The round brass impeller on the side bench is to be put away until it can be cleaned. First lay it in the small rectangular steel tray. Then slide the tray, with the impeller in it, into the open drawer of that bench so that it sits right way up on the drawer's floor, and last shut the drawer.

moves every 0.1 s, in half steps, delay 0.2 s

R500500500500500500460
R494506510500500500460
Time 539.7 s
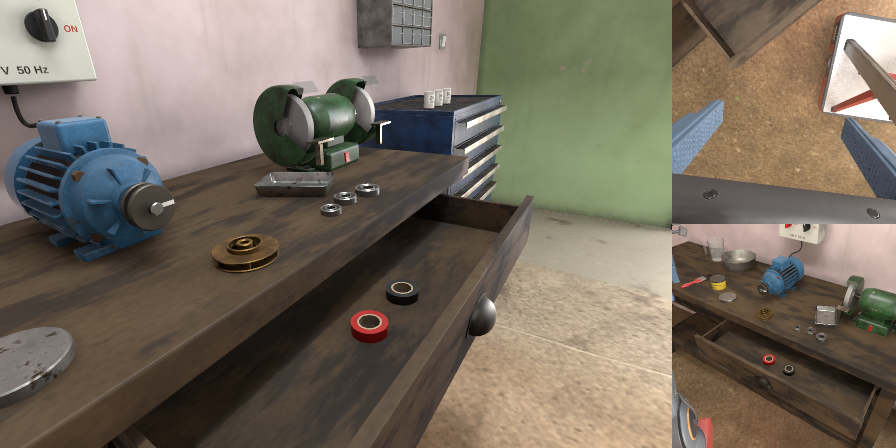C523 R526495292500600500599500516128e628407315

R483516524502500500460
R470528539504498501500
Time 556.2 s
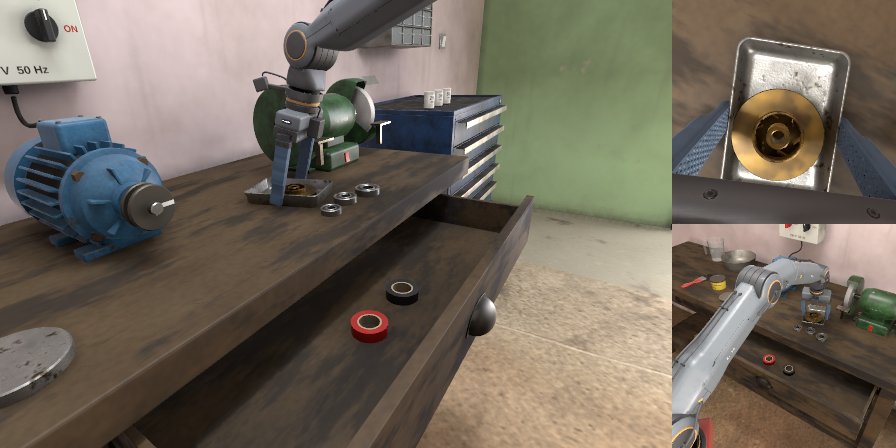C523 R477563438475597507530501595109e579465376

R514452499500502500500
R534458497500504498500
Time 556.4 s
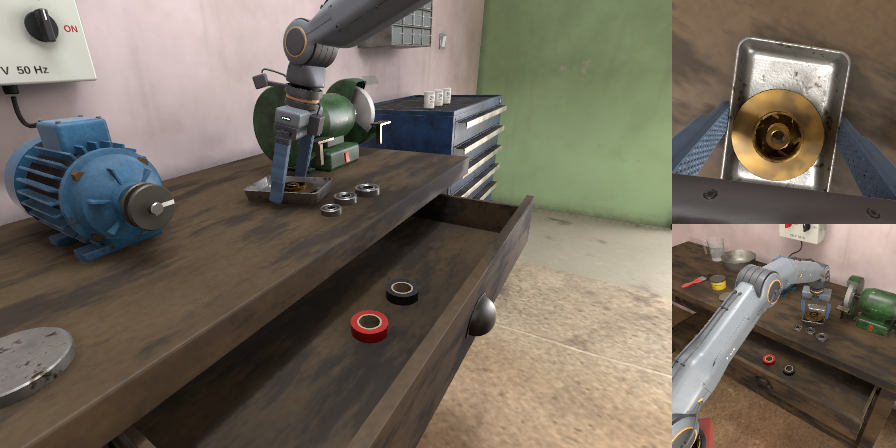C523 R477560438475597507530501595109e580464376

R556472496500506498500
R574486494500508498500
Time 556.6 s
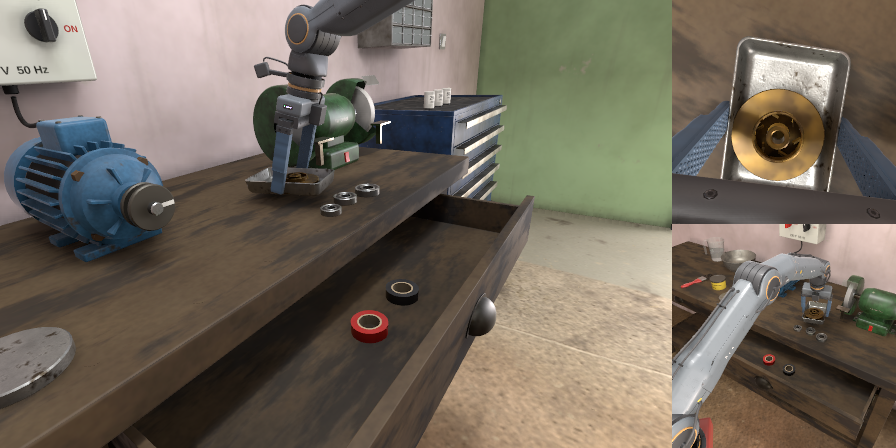C523 R479555437475597507531501595109e581461375

R586496491499508496500
R590498492499508496500
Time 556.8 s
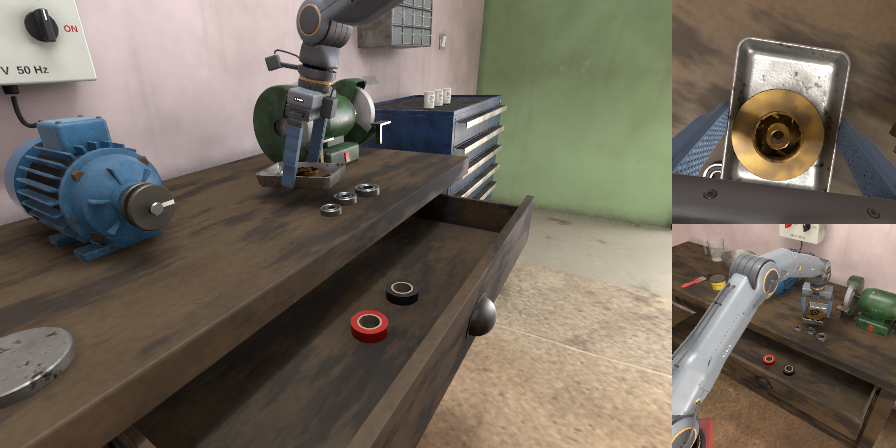C523 R486554437476597508533500594109e585454374

R591498494497510497500
R589498493497510495500
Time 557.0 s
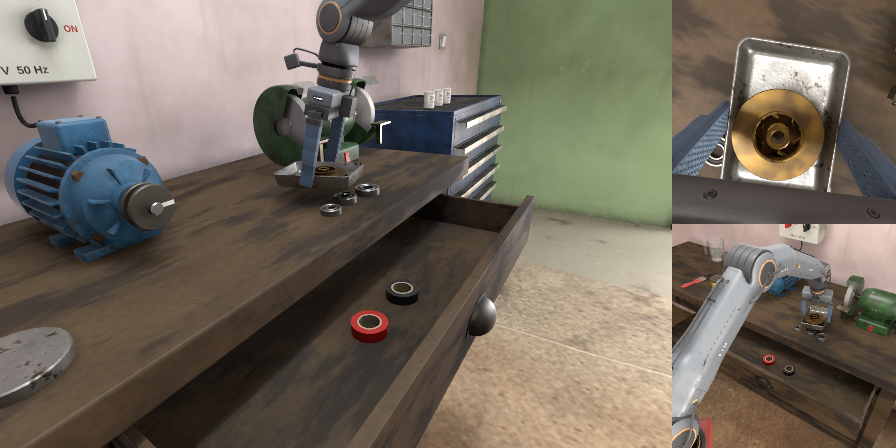C523 R496554436477597509536500593109e590446373

R589500493499508494500
R590498490499508496500
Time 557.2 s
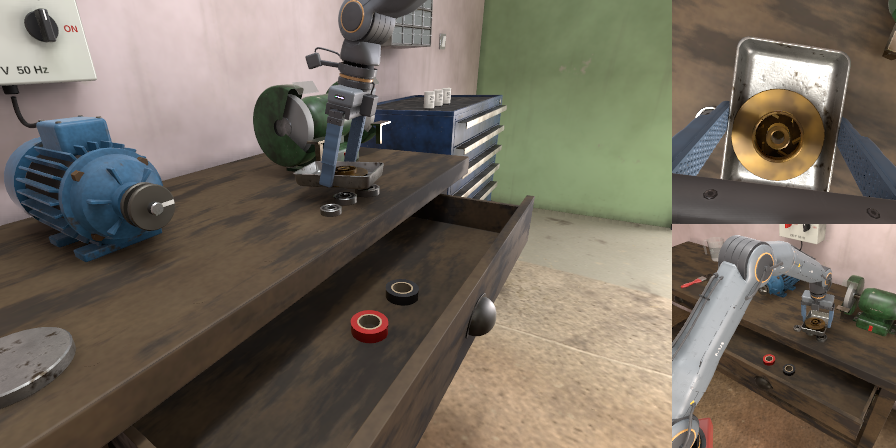C523 R506554435478597509540501592109e595439371

R590496492497510497500
R590498492497510497500
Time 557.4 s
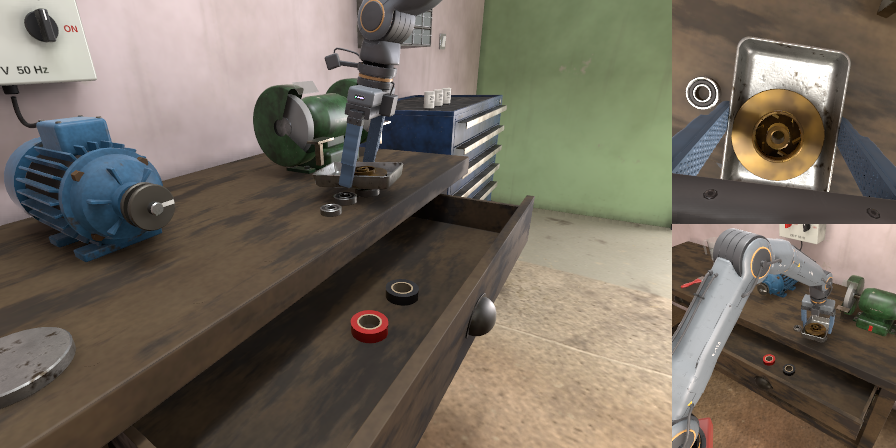C523 R516554434480598509543500590109e600435370

R589500493499510496500
R589498493499510496500
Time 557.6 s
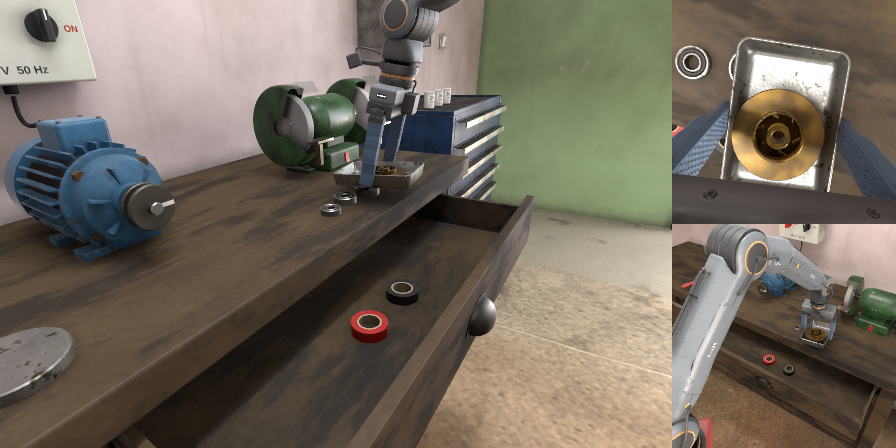C523 R526554434481598509546501589109e605430369

R589498493497508495500
R589498493497508495500
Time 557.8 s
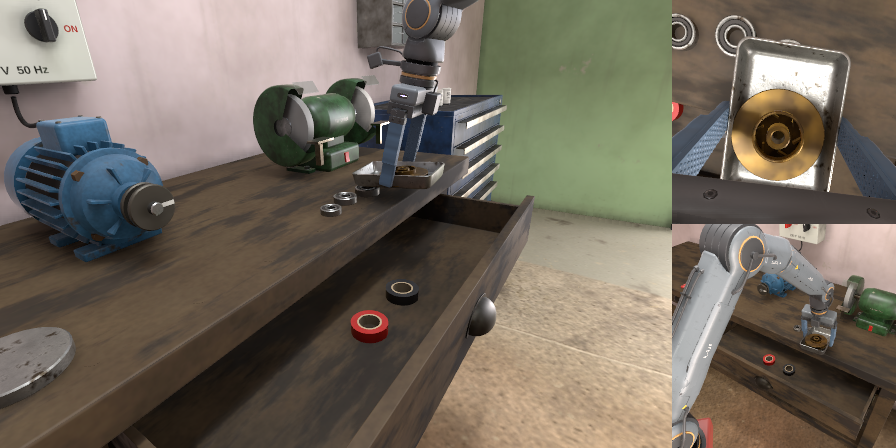C523 R535555433483598510550500587109e610426367

R588500491497510497500
R584504490497508495500
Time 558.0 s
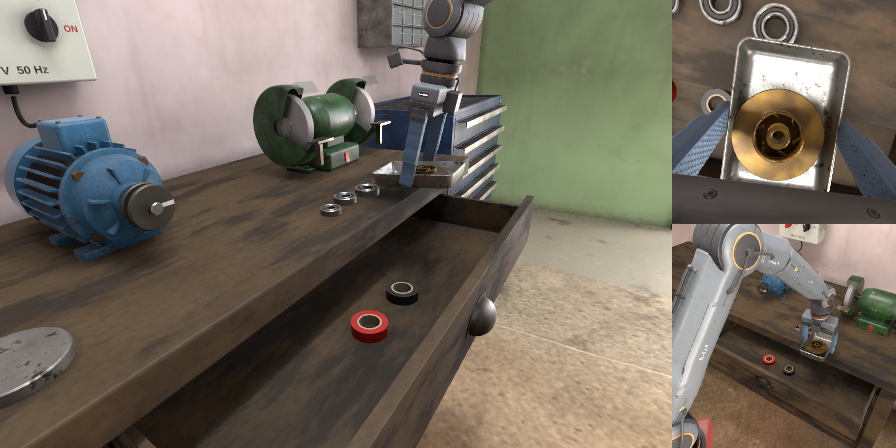C523 R545555432485598509552500585109e615422366

R576510493496508493500
R558520493493506489500
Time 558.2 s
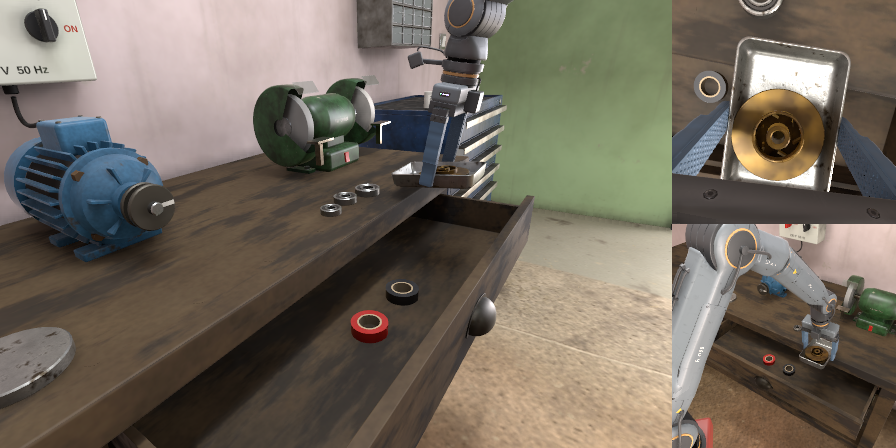C523 R555555431486599509555501583109e620419365

R538528494491504488500
R517534494491502488500
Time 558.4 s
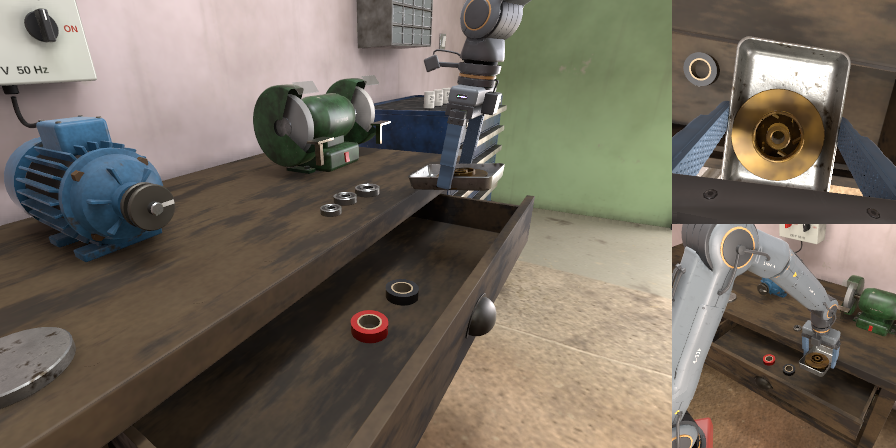C523 R563557430489599508558500582109e623418364

R509528496493500489500
R503518497494500493500
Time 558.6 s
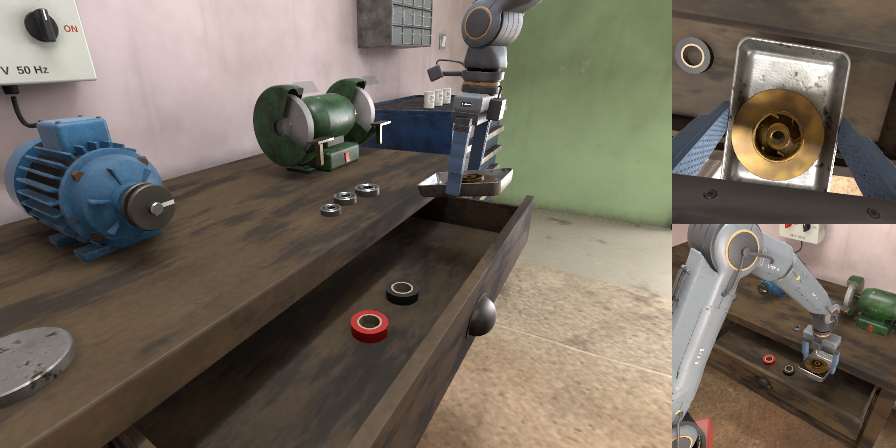C523 R566561429494600504559500581109e622419366

R502504500497500497500
R500498500
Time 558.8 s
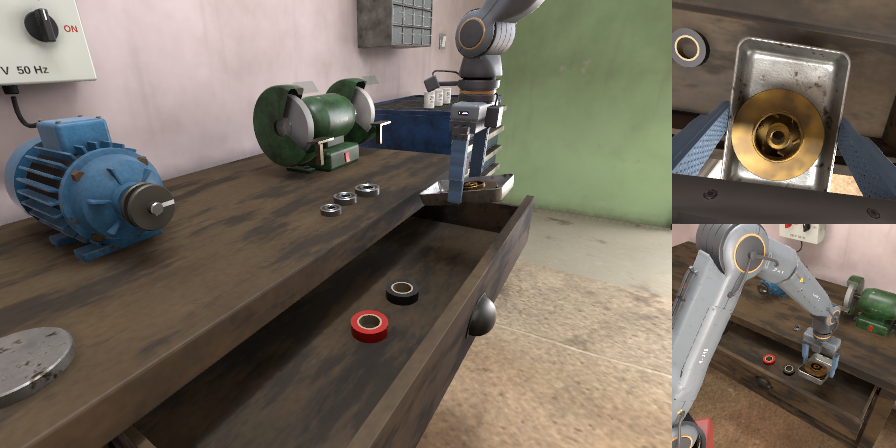C523 R567564429498600502559500581109e620421368

hold
hold
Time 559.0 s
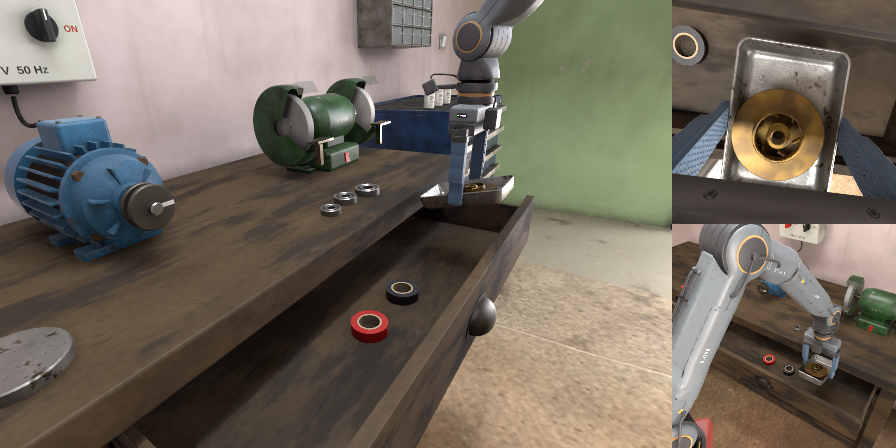C523 R567565429498600501559500581109e619422369

R500512500
R500528500
R498540500
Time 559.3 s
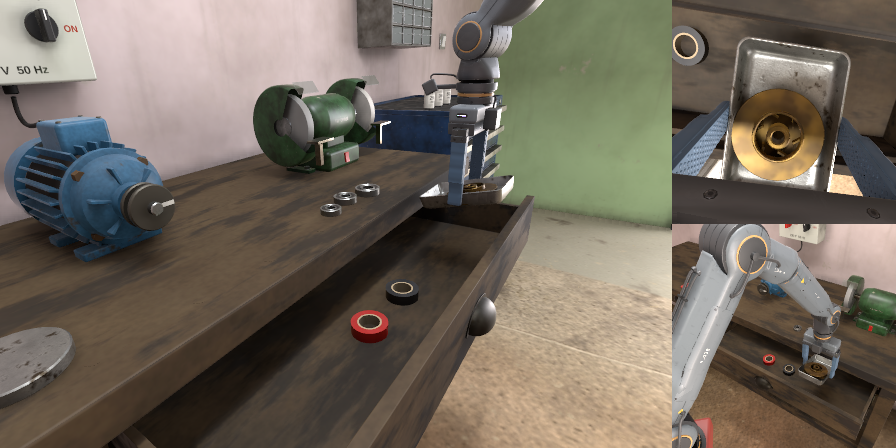C523 R567565429498600501559500581109e619422369

R496546501
R487544507
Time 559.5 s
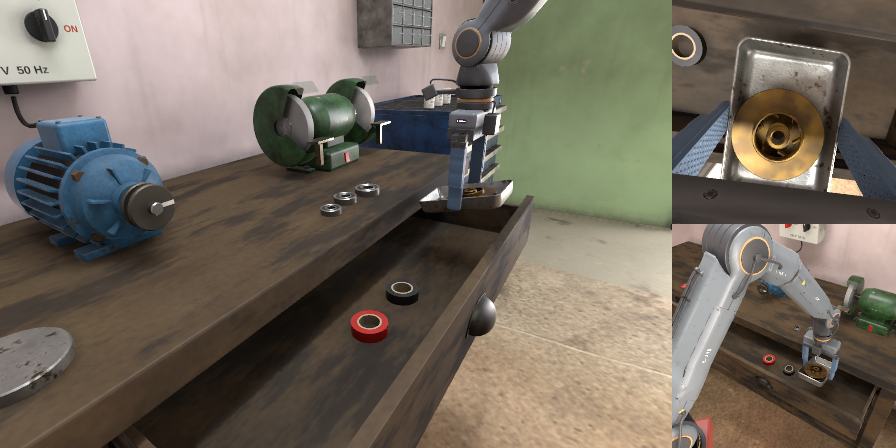C523 R567568429498600501559500581109e618424371

R478538513
R473532518
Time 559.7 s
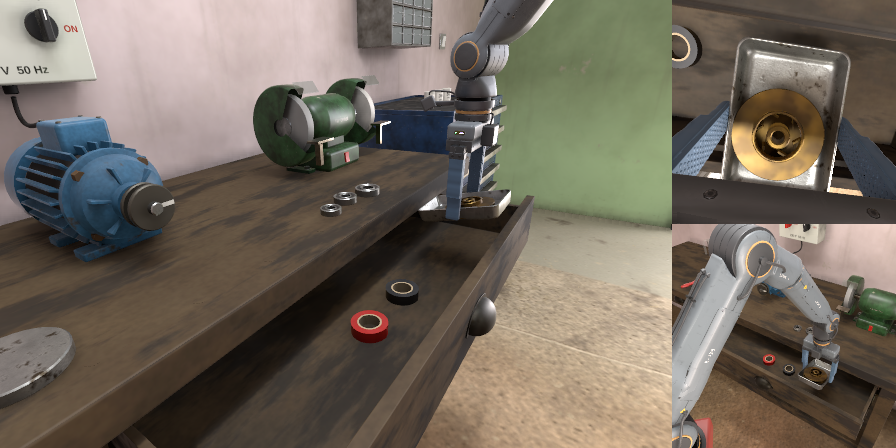C523 R566574429498600501559500581109e615426373

R475532518500500502500
R482532512503500505500
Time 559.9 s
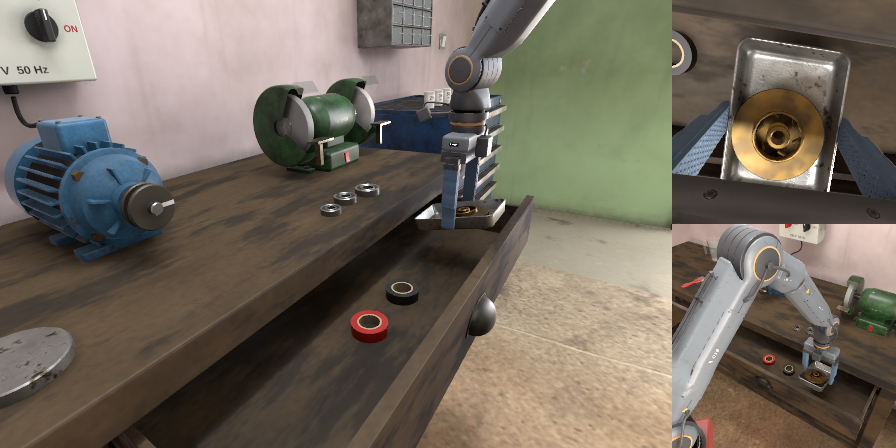C523 R564578431498600501559500581109e612430376

R490534508508500510500
R495540503512500516500
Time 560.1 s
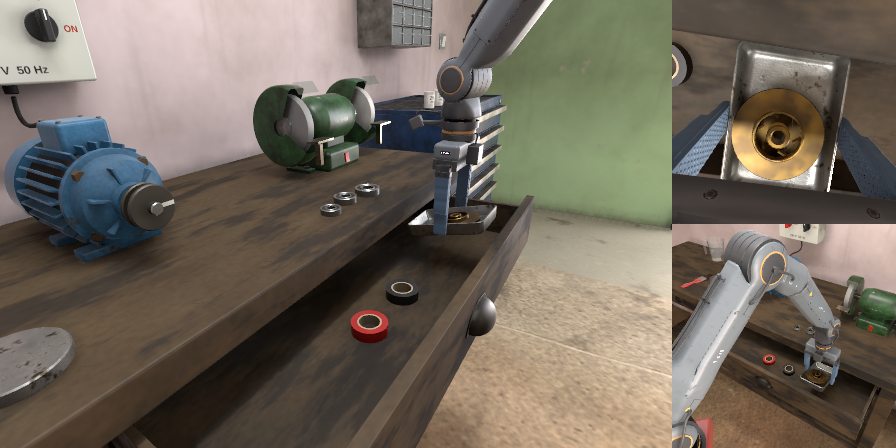C523 R561582433498600501559500581109e610433379

R498546500513500520500
R502542500513500520500
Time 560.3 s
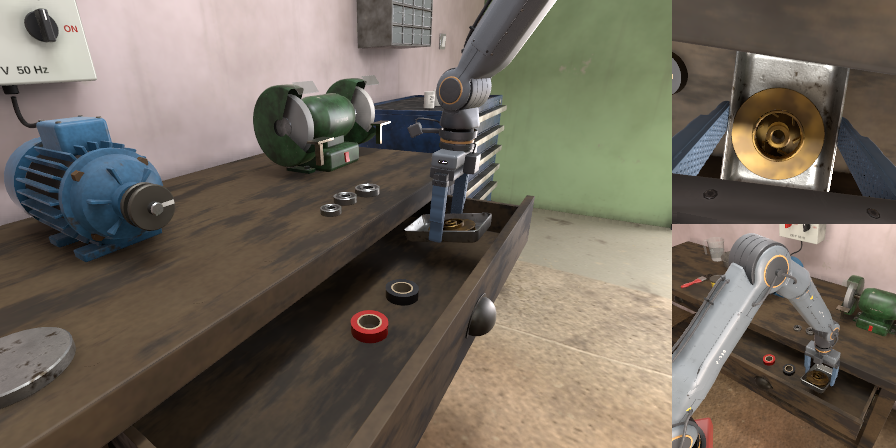C523 R560587434494600504559500581109e609435380

R502536500512500516500
R504530499508500508500
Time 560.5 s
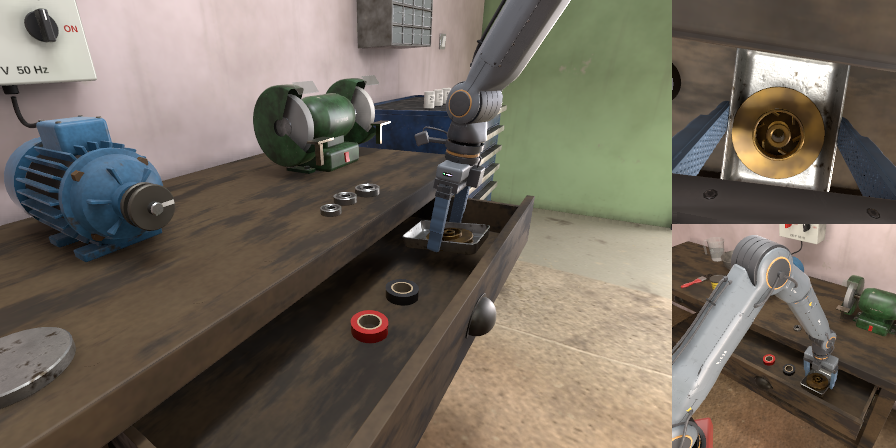C523 R559592434487599509559501581109e609436381

R504526499503500503500
R502520500
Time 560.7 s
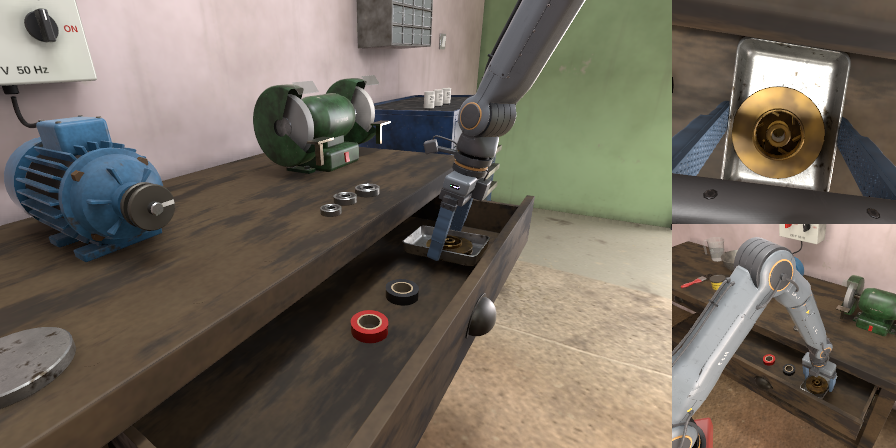C523 R559597434481597513559501581109e608437383

R500516500
R500508500
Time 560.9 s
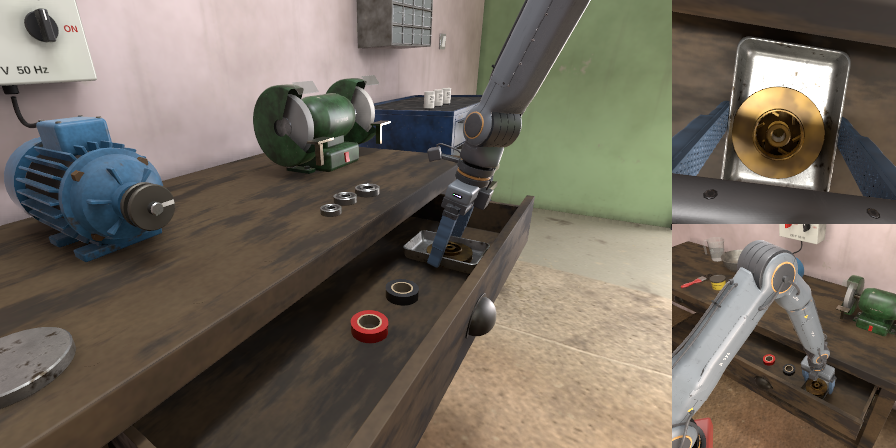C523 R559600434479597515559500581109e608439384

hold
R502498500
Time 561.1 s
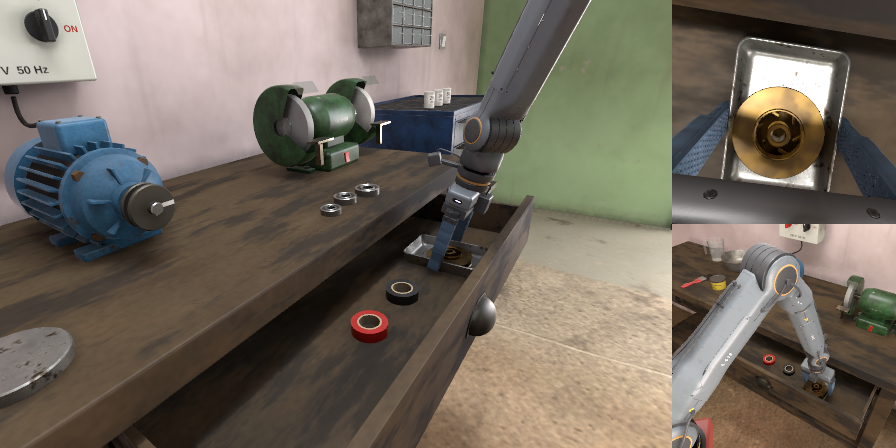C523 R559602434479597515559500581109e607441385

hold
hold
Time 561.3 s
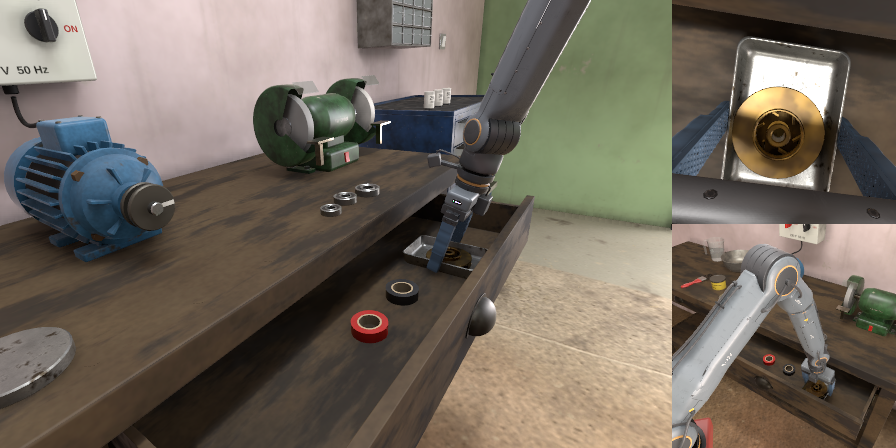C523 R559603434479597515559501581109e607441385

R502502500
R500504500
R500496500
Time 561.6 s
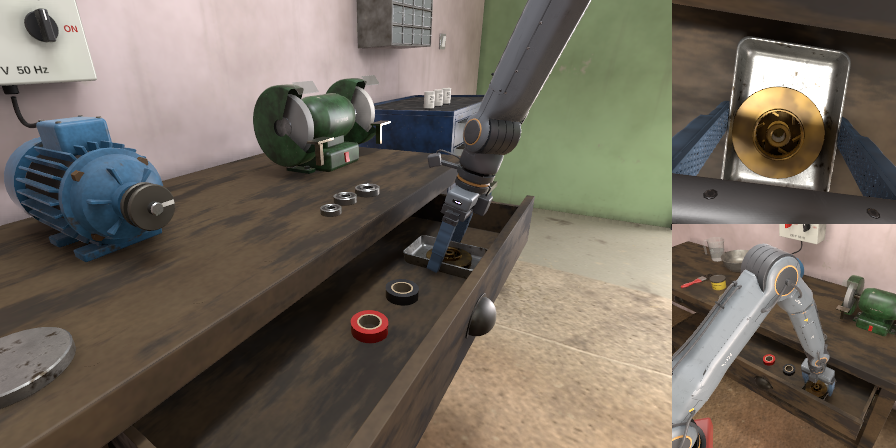C523 R559603434479597515559500581109e607441385

hold
hold
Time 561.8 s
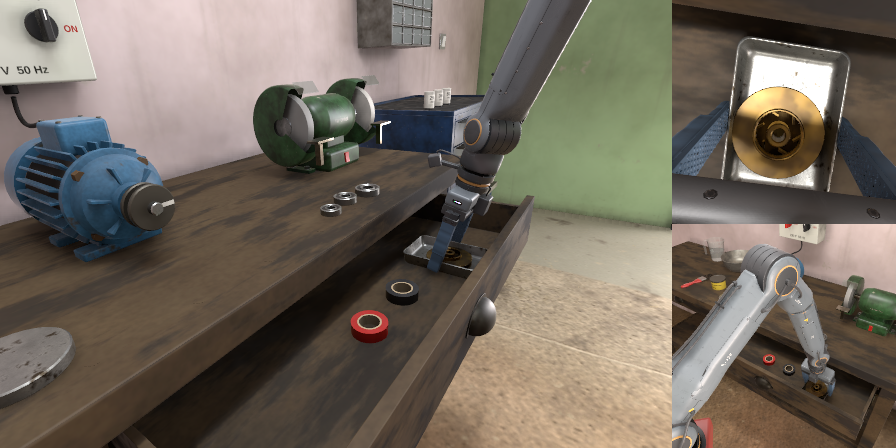C523 R559603434479597515559501581109e607441385

hold
hold
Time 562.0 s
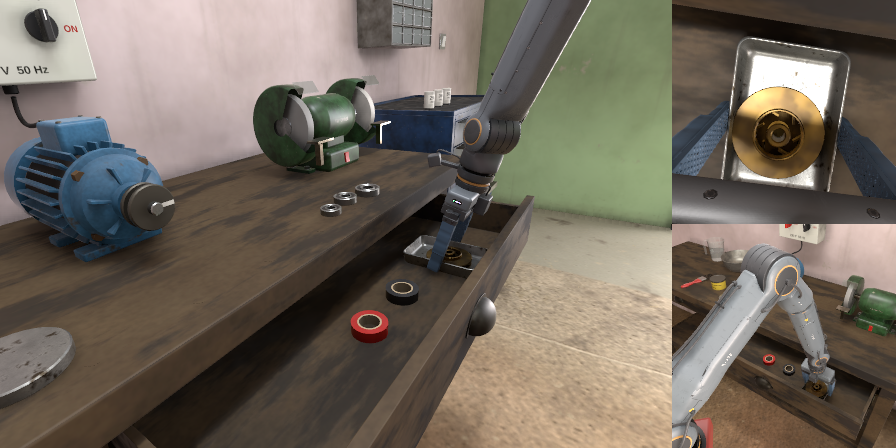C523 R559602434479597515559500581109e607441385

hold
R500500500500500500519
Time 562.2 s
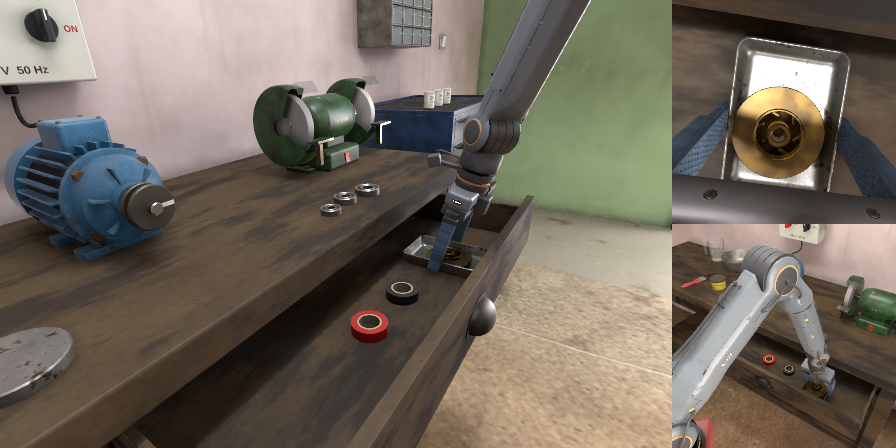C523 R559603434479597515559500581109e607441385

hold
hold
hold
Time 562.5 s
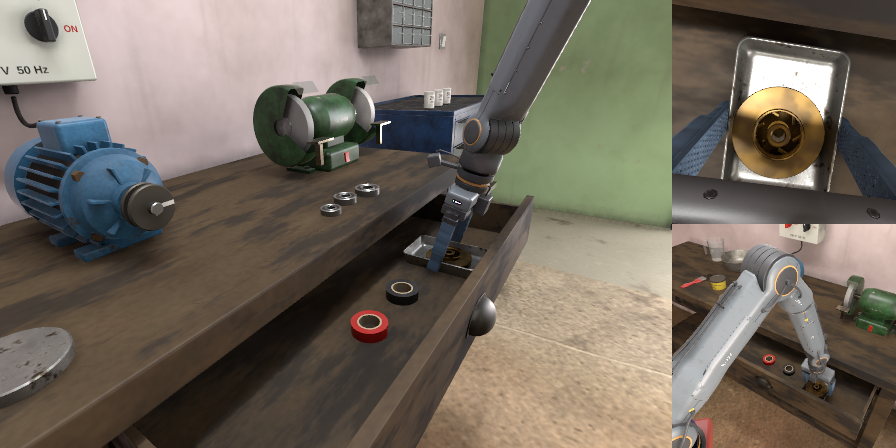C523 R559603434479597515559500581109e607441385

hold
hold
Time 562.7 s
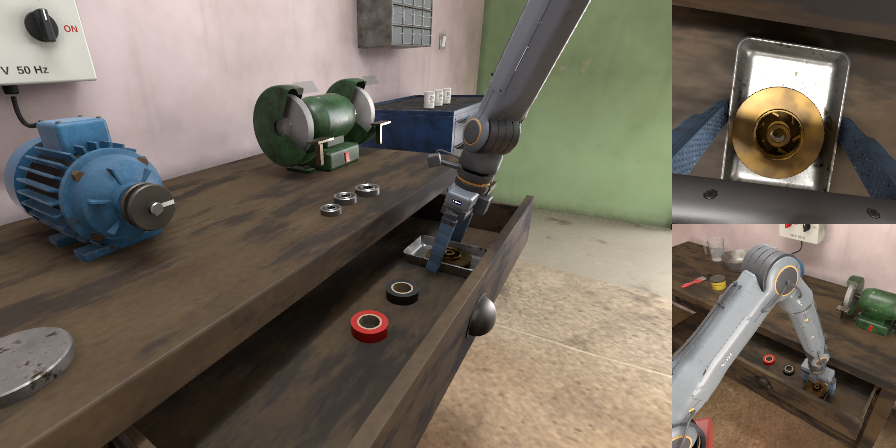C523 R559603434479597515559500581128e607441385

R502496498
R505484497502500500500
R507468494
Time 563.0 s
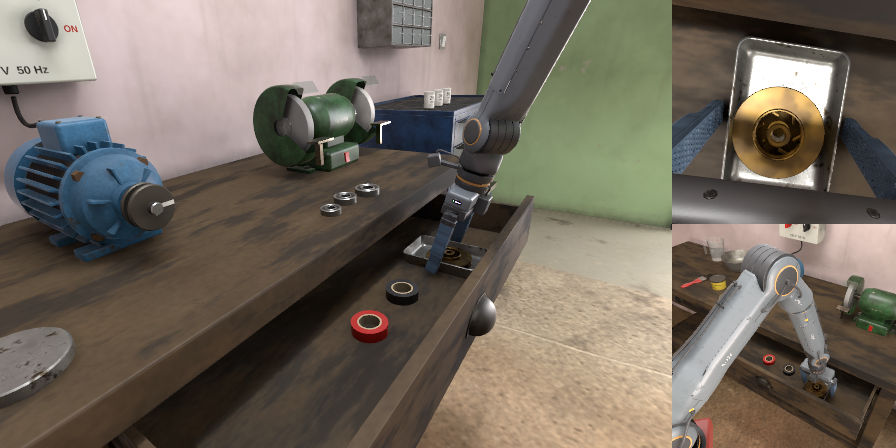C523 R559603434479597515559500581128e607441385

R512448491504500499500
R517434486505502497500
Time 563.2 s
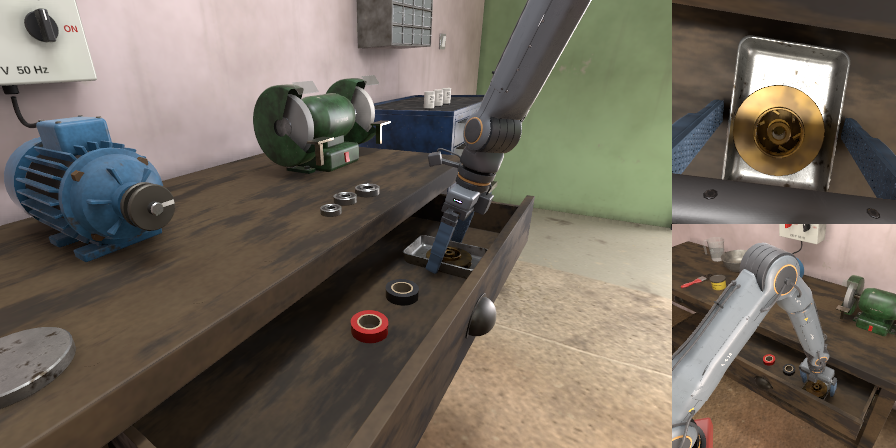C523 R560601434479597515559500581128e607440384

R521422475505502495500
R523418464503500495500
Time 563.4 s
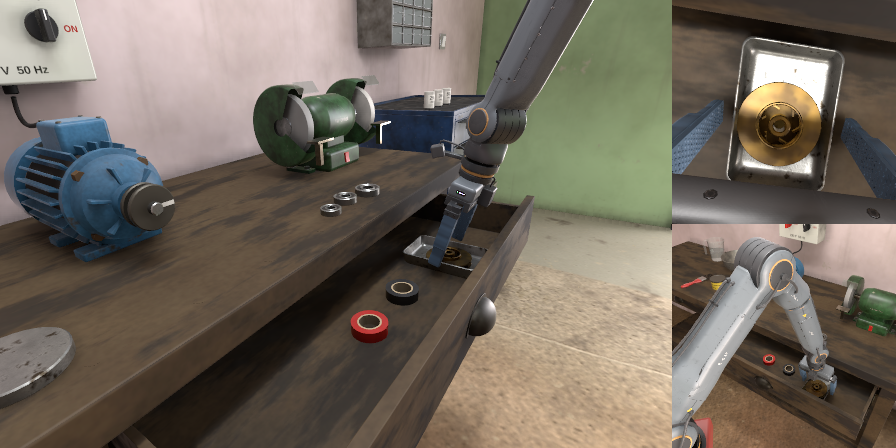C523 R561596433479596517559499581128e610435381

R526420453
R533432448500500500500
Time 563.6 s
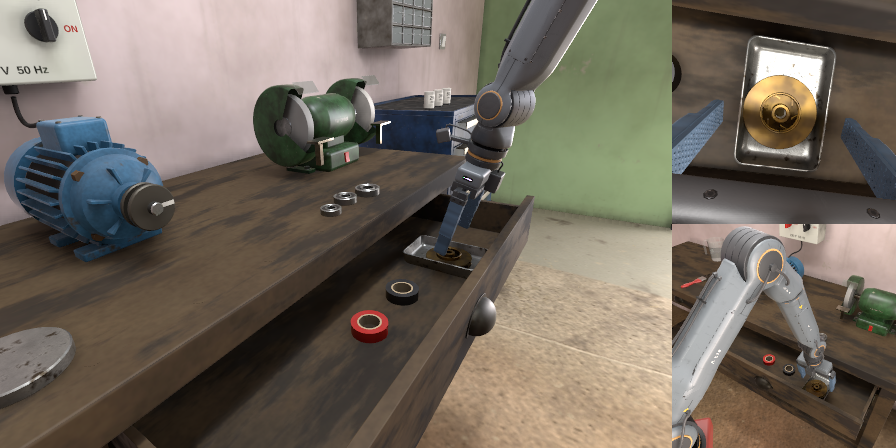C523 R563587430481596519559496580128e613429375

R541452438
R548472428500500500500
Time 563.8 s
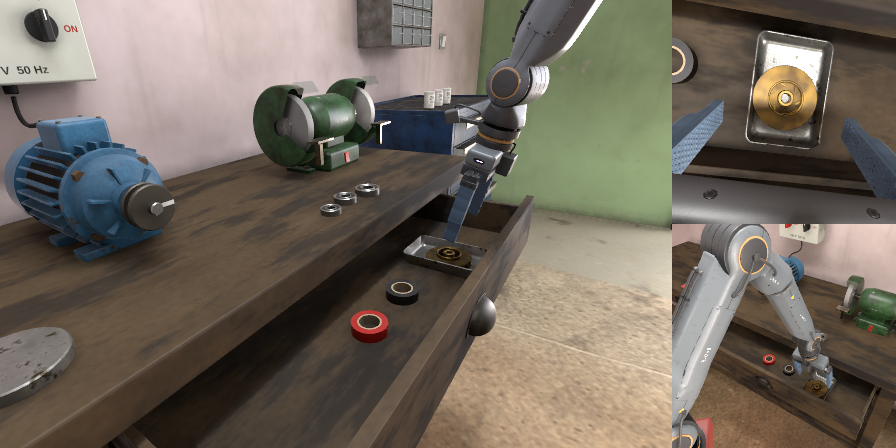C523 R566578425482596520559495581128e618422368

R553488423
R555500426
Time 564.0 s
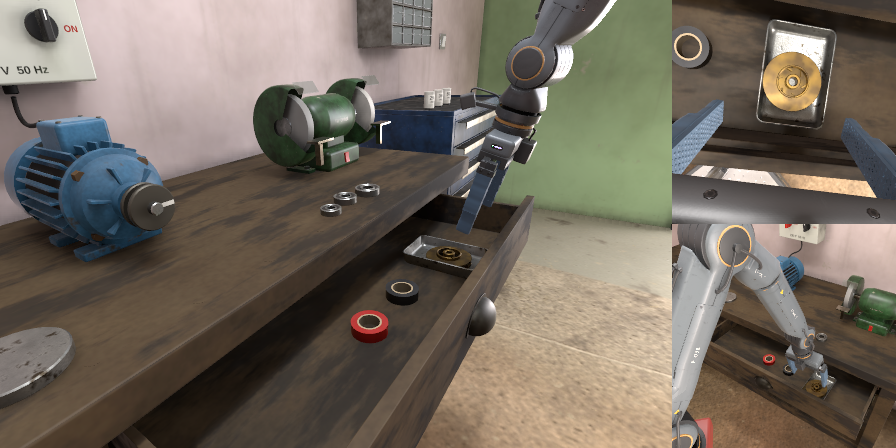C523 R571572418481596520559495581128e624416361

R547510436498500500500
R533522448
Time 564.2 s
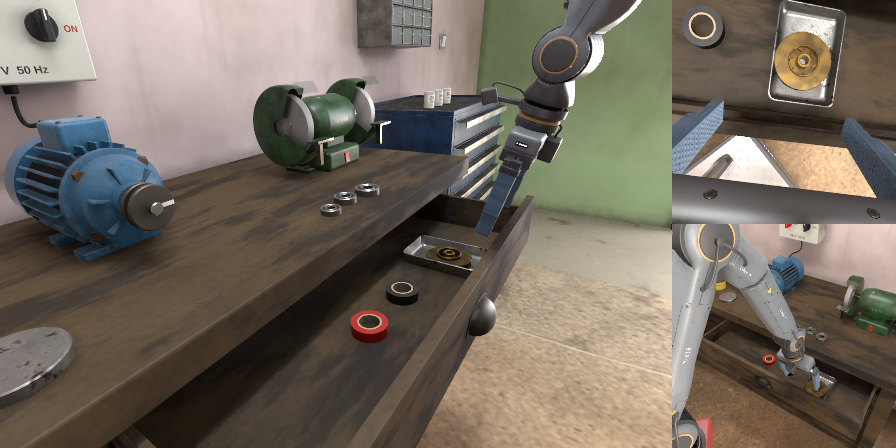C523 R576571410481596520559494580128e628412355

R517544464
R503562477498500500500
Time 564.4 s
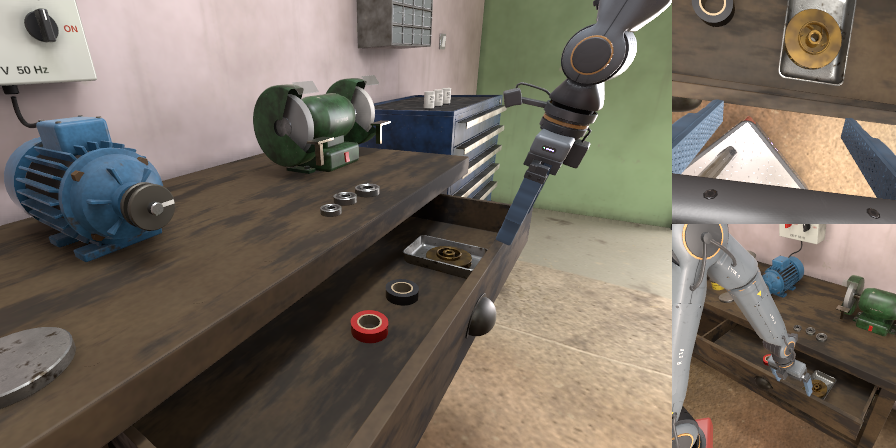C523 R582572402481596520559495581128e630410352

R493572489
R489570494500500502500
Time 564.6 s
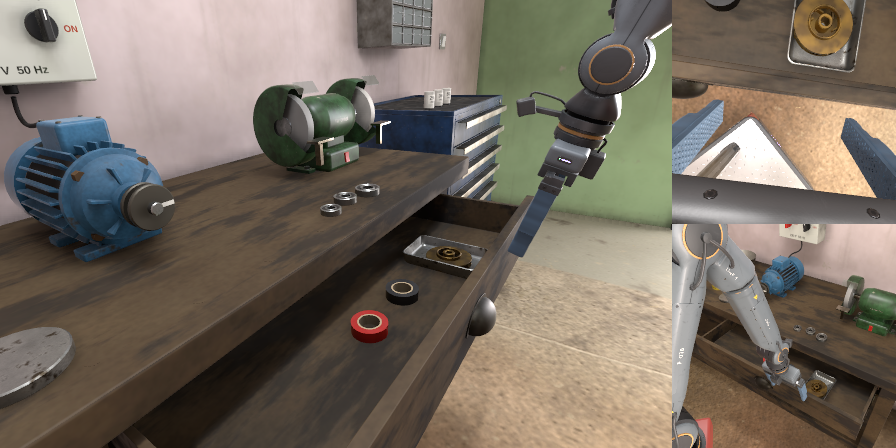C523 R584576398481596520559495581128e628411353

R489556498
R494536499
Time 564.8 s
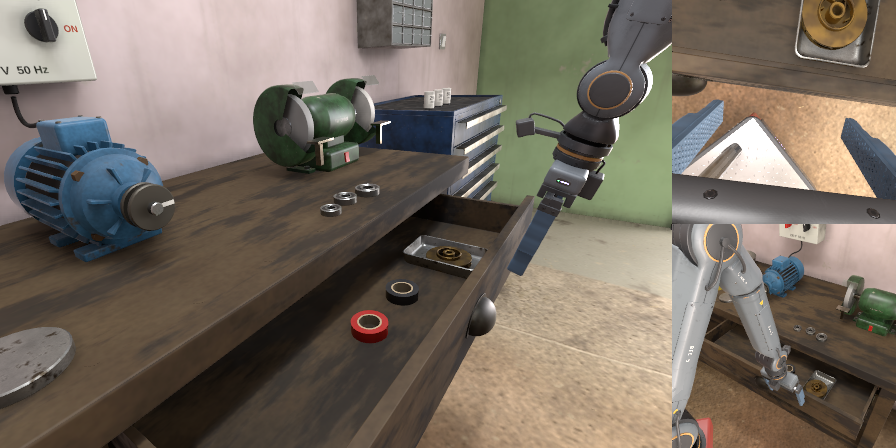C523 R583584397480596519559496581128e622416359

R496516501
hold
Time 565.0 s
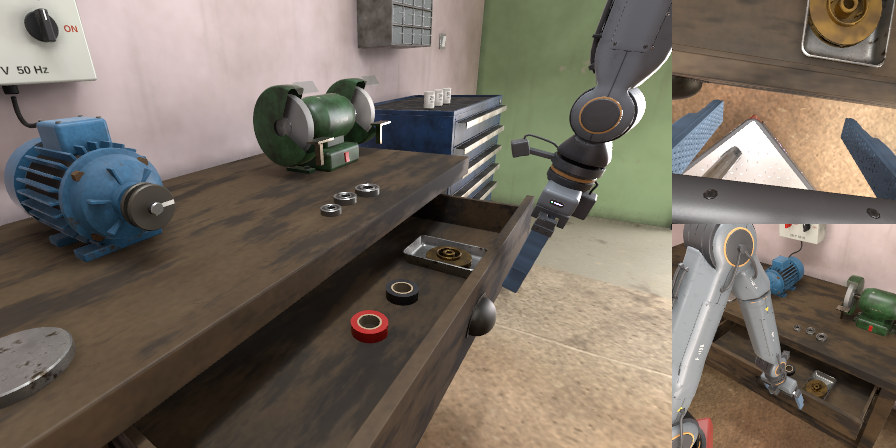C523 R582591397480596519559496581128e616420364

hold
hold
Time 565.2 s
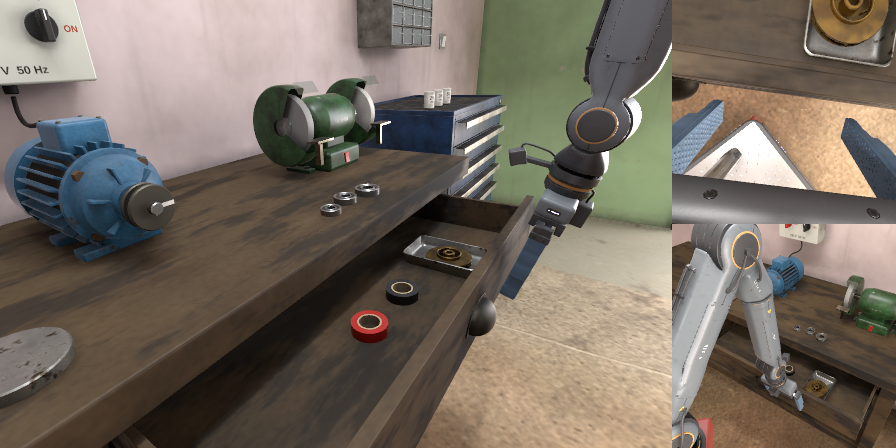C523 R582593397480596519559496580128e615422365

R489500507500500502500
R479502515503500503500
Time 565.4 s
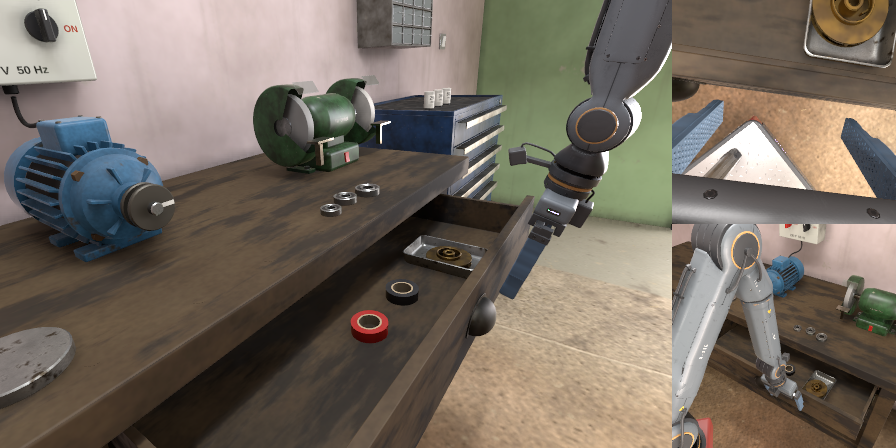C523 R582593397480596519559496581128e615422365

R470504523505500505500
R463504527508500507500
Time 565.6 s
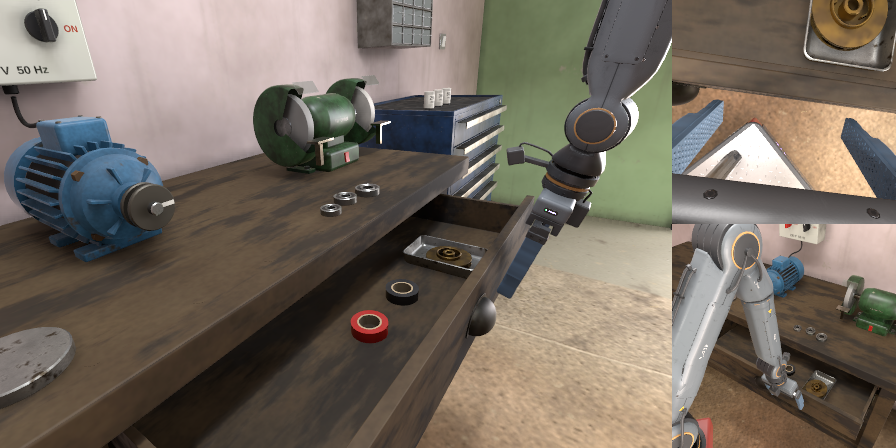C523 R580593398479596520559496580128e614422365

R446506541511500514500
R423508558515500523500
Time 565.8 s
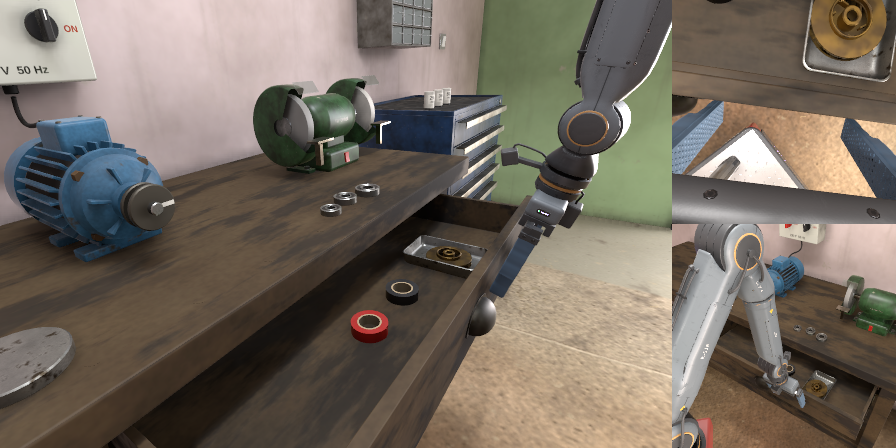C523 R578593399478595521559496581128e613423366

R413510562518500527500
R413510562517500529500
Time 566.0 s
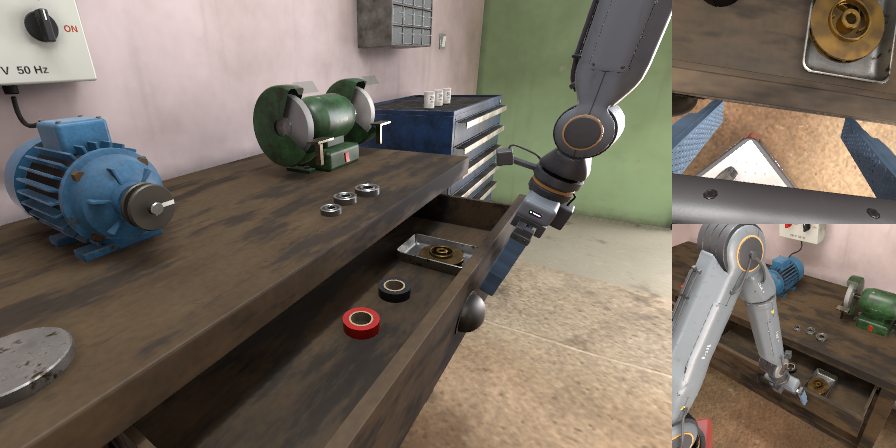C523 R573594403473593524559496581128e612425367

R411510563517500531500
R411512563515500531500
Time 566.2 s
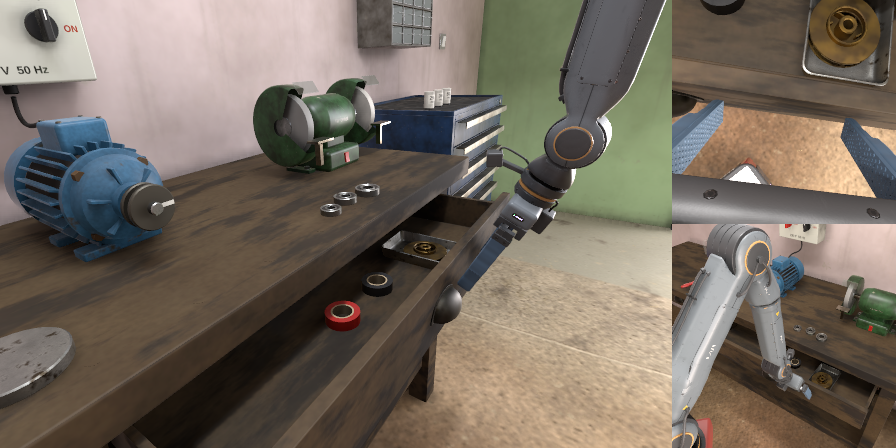C523 R565595408464588530559497581128e609428370

R413512562515500530500
R413512562514500528500
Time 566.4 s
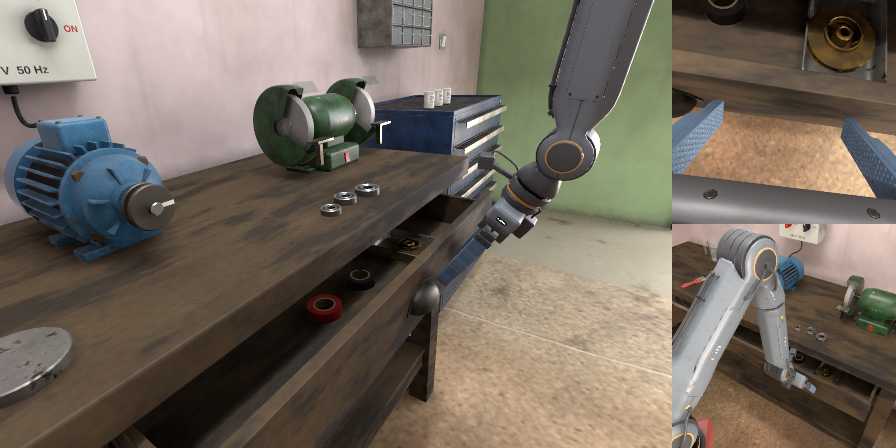C523 R557596414455582535559498581128e606432374

R418512557515500523500
R426512553513500522500
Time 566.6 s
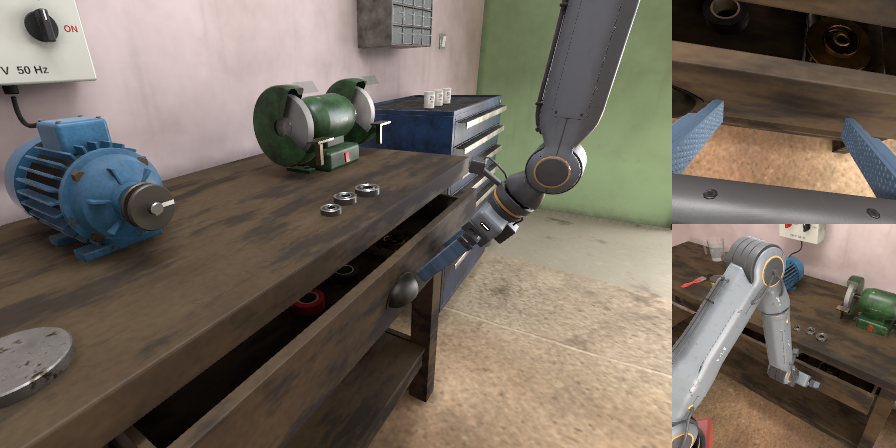C523 R549596420447575539559499581128e602438377

R435510547510500518500
R444508541507500511500
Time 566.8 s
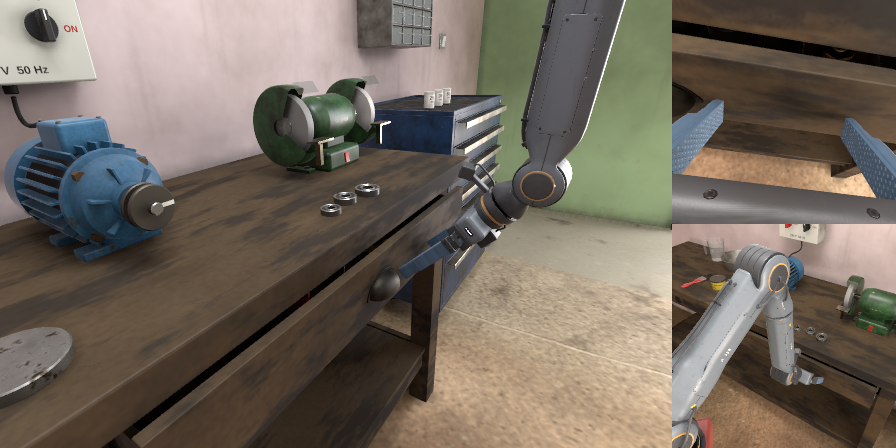C523 R541597425441568544559499581128e598444380

R451506536
R452504533500500502500
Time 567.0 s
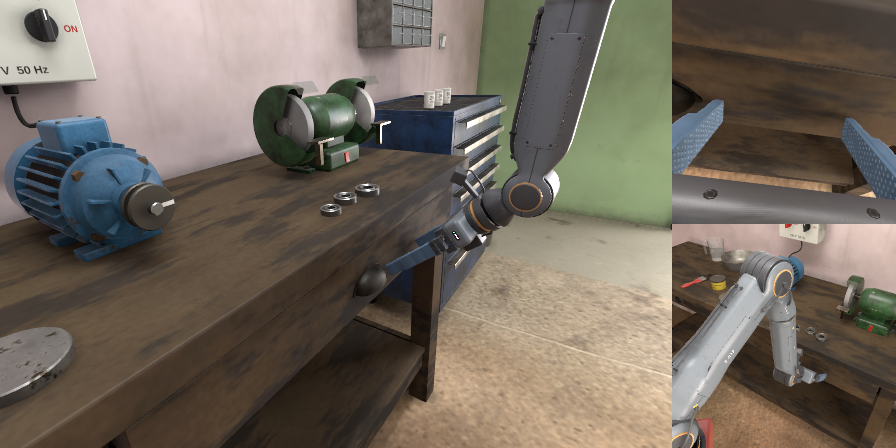C523 R536598429437563546559499581128e596449383

R459504529500500502500
R463502527
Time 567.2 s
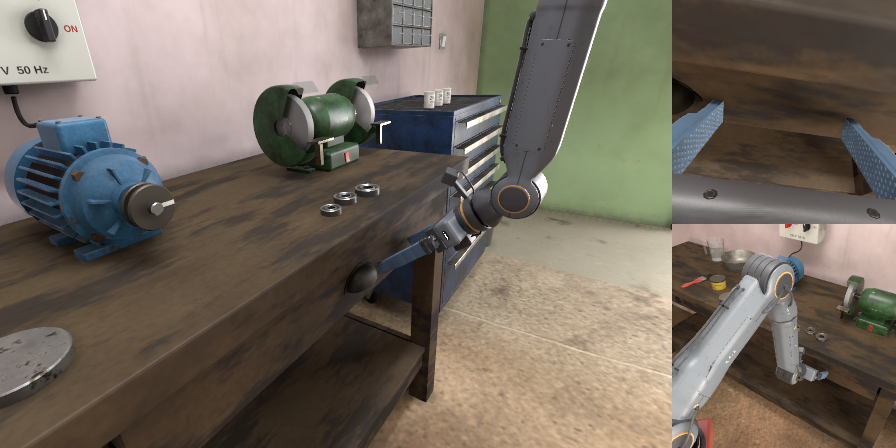C523 R532598432437562546559500581128e595451383

R473502518
hold
